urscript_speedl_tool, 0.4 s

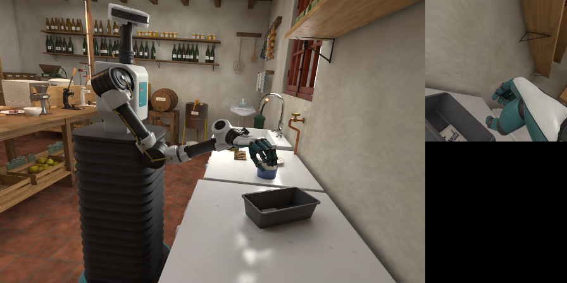R 204 269 732, 45 74 -49, 50 -67 -55, 36, tips 15 21 124, 22 73 126, 4 73 125, -12 73 121, -27 75 109. Camera 452, 2 26 96, 100 -7 0

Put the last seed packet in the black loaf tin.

speedl(in_tool([0.000, -0.006, -0.049, 0.00, 0.00, 0.00]), a=5)
rq_move(159)
set_thumb([0.000, 0.000, 0.000])
set_index([0.000, 0.000, 0.000])
set_middle([0.000, 0.000, 0.000])
set_ring([0.000, 0.000, 0.000])
set_little([0.000, 0.000, 0.000])
